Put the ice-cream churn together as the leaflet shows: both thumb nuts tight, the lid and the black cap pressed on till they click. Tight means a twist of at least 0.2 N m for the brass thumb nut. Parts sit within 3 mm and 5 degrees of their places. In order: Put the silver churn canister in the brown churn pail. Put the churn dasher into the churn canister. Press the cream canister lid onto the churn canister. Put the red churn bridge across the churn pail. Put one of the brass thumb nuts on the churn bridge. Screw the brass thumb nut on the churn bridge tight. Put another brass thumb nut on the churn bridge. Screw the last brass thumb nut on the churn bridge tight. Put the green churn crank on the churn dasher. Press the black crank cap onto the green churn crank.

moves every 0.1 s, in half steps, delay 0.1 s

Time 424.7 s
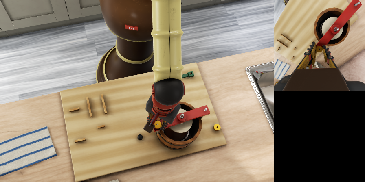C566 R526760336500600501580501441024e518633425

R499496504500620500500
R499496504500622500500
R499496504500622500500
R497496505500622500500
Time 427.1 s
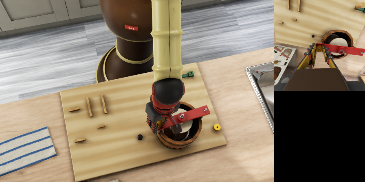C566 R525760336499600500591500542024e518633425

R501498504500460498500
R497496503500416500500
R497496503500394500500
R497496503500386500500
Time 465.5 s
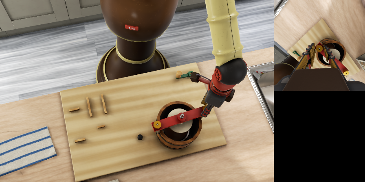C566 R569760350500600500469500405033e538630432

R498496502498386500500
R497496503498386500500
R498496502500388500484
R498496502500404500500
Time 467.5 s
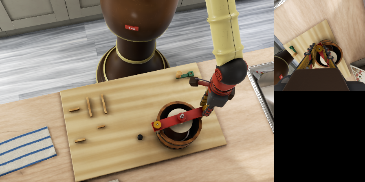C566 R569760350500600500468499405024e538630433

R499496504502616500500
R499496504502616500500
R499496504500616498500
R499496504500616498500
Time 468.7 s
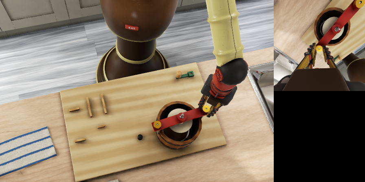C566 R569760351499600500412499547024e539630432

hold
R497496503500526500500
R497496503500554500500
R497496503498582500500
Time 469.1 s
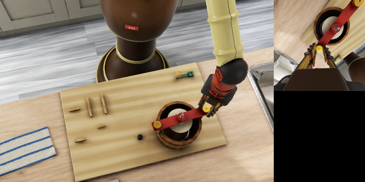C566 R569760351499600500418499557024e538630432

R497496503498598500500
R496496501500606500500
R495496503500606500500
R495496503500594500500
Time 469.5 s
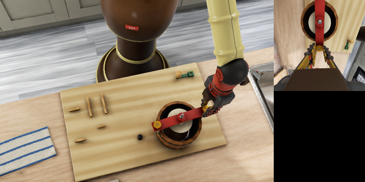C566 R569760350499600501472499596024e539630432

R495496503498574500500
R495496503498544500500
R498496502498516500500
hold
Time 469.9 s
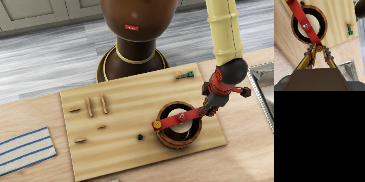C566 R569760351499600500515500599024e538630432

hold
R497496503500502500516
hold
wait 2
R498496502
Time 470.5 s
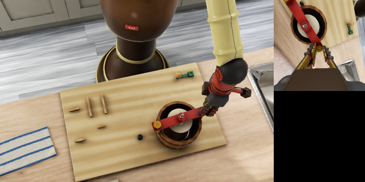C566 R569760351499600500516500599027e538630432

hold
hold
hold
R498492502
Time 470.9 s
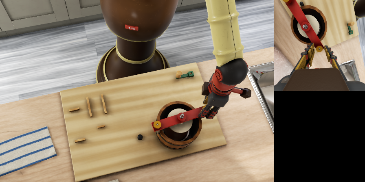C566 R569760350499600500516500599040e538630432

R497482503
R496468511500498500500
R493456524500496500500
R486460548500492500500
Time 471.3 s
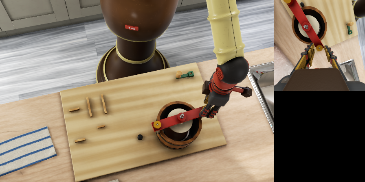C566 R569757351499600500516500599040e538628434

R478478577500486500500
R471494599500482500500
R471500605500482500500
R472510603502482500500
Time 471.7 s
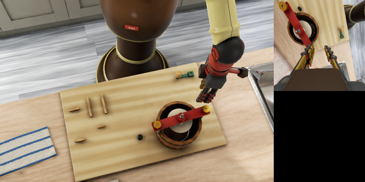C566 R565752365499600500507501600040e534619445

R473526598502480500500
R474544592502480502500
R476558583502480502500
R478570577502480500500
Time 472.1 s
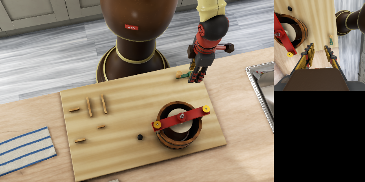C566 R559758385500600499493501600040e531614456

R478574573502482500500
R481570562500486500500
R485564544500490500500
R492552527500494500500
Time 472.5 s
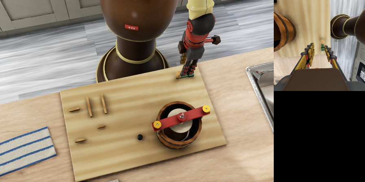C566 R555774400499600500480500598040e532618455

R495536513
R499518504
hold
hold
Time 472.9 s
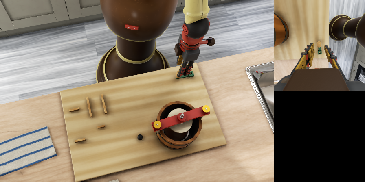C566 R554783403499600501477499597040e534622451

R497496505
hold
R498502502
R498510500
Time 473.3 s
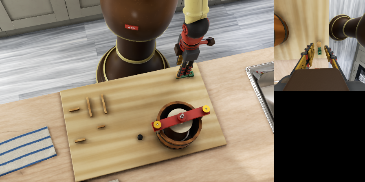C566 R554783403499600500477500597040e534622451

R496526501500498500500
R496544501
R496548501
R497540503
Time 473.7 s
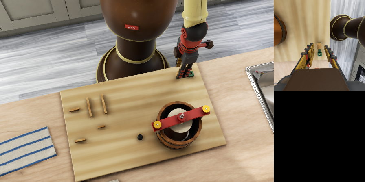C566 R554789403499600501477499597040e535626447

R498524502498500498460
R499510504
hold
R497498503500500500500
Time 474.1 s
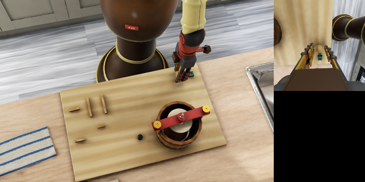C566 R553795403500600500476500597040e537630443

hold
hold
hold
hold
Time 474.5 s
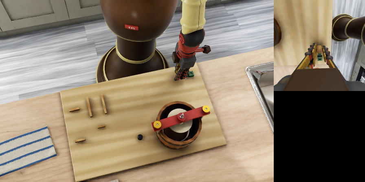C566 R553795403500600500476499597021e537630443

hold
R498486502
R498474502
R497454497
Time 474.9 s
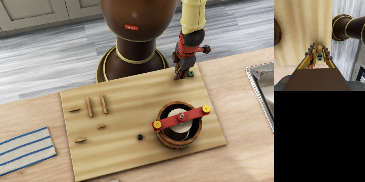C566 R553795403499600500476500597020e537630444

R494438493
R491420479
R487410468502498500500
R486404456502496500500
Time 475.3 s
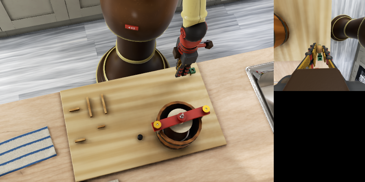C566 R552783401500600500476500597020e533622450

R483406451
R481412445500498502500
R478416439500496502500
R476426430
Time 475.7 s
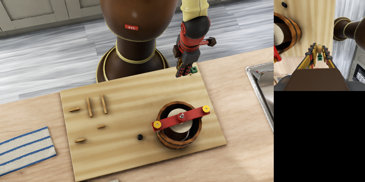C566 R549764390500600500474500597020e528615455

R472438420500498500500
R468452413500498500500
R467460409498496500500
R467466409
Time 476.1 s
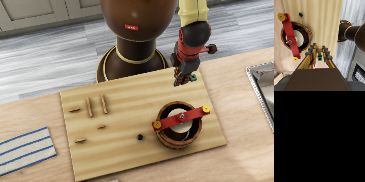C566 R544751373500600501472499596020e525614451

R467466409498498500500
R467468409498498500500
R467470411498496500500
R473478424
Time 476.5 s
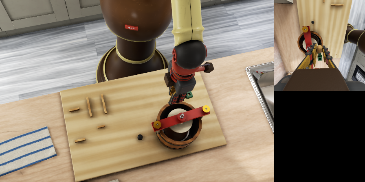C566 R538745353500600501470499596020e522619441

R478488441498498500500
R486502466
R493510489
R497508503
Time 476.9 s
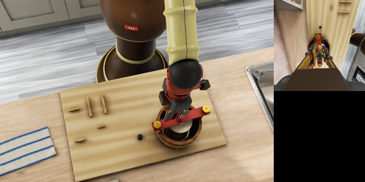C566 R533743339500600501469499595020e521624432

R499500504
hold
hold
R496506501
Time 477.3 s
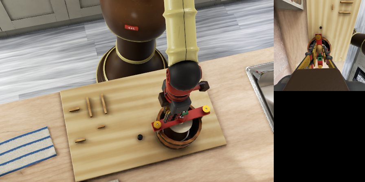C566 R533744339500600500469500595020e521625432

R496512501
R496518501
R498518502
R499518504
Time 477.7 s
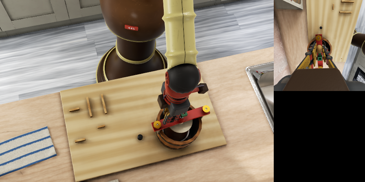C566 R533747339500600501469499595020e521626431

R499514504
R498512502
R498510502
R497506503
